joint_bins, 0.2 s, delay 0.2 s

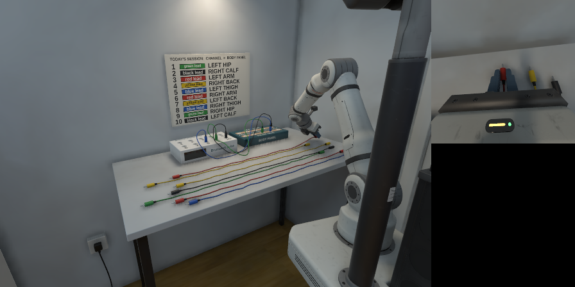R joints 10 31 98 -65 51 -68, 639 -255 37, 17 -74 -65, -98 -21 -1, 13. Torso joints 270. Base. Camera -399 573 427, 92 -22 -32, -24 -97 -4

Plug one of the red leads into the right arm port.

123 121 122 157 136 132 0 128 128 128 128
